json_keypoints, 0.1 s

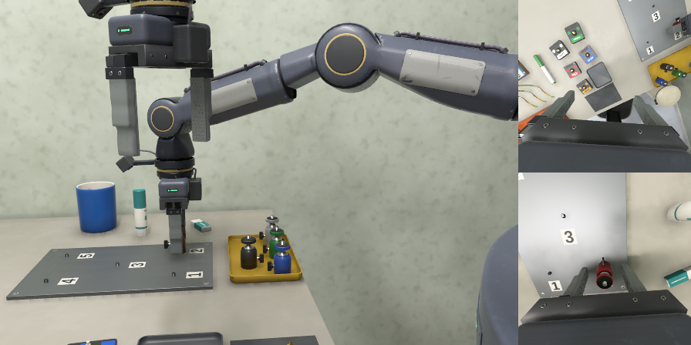R 683 -89 27, 0 0 -100, 55 -84 0, 62. L 489 159 253, 0 0 -100, 0 -100 0, 110. Camera 156 562 313, 47 -86 -19, -88 -48 -1
{"right": {"points": [682.9, -89.2, 147.3, 660.7, -55.1, 27.3, 705.5, -123.3, 27.3]}, "left": {"points": [489.1, 159.5, 372.9, 488.9, 94.5, 252.9, 488.8, 224.5, 252.9]}}

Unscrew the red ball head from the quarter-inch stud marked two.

{"right": {"points": [682.6, -88.5, 147.1, 670.2, -69.7, 27.1, 695.0, -107.4, 27.1]}, "left": {"points": [489.0, 159.3, 372.8, 488.9, 94.3, 252.8, 488.8, 224.3, 252.9]}}
